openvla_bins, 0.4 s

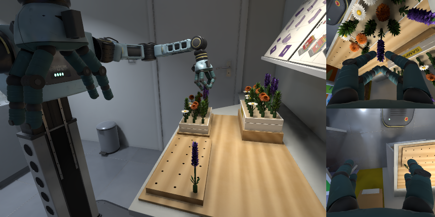R -148 -10 270, 6 95 31, 42 -31 85, 112, tips 19 -66 131, 19 66 131, -19 66 131, -19 -66 131. L 221 -109 857, 19 98 5, 90 -19 40, 16, tips 19 16 131, 19 -16 131, -19 -6 128, -19 6 128. Base. Camera 413, -6 -95 -32

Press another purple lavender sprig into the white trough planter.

128 128 128 128 128 128 255 128 128 128 128 128 128 128 128 128 128 128 128 127 129 127 128 128 128 2 128 128 128 128 128 128 128 128 128 128 128 128 128 128 128
